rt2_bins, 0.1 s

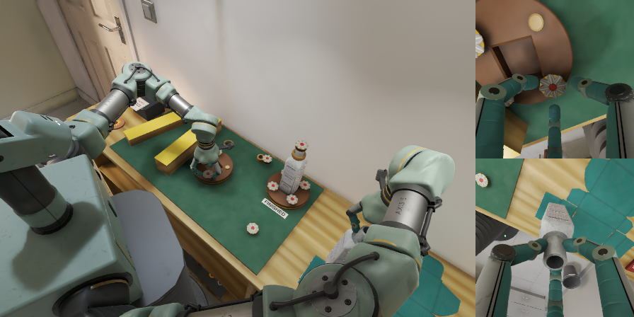R 602 -284 317, 0 0 -100, 30 -95 0, 23, tips 0 -19 146, 17 11 146, -16 11 146. L 437 239 77, 0 0 -100, 31 -95 0, 48, tips 0 32 146, 28 -17 146, -28 -16 146. Base. Camera 179 -366 898, 36 55 -75, 86 -50 4

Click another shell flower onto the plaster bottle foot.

0 128 128 128 128 128 128 241 128 128 128 128 128 128 128 128 128 130 113 131 128 128 128 161 128 128 128 128 128 128 128 128 128 128 128 128
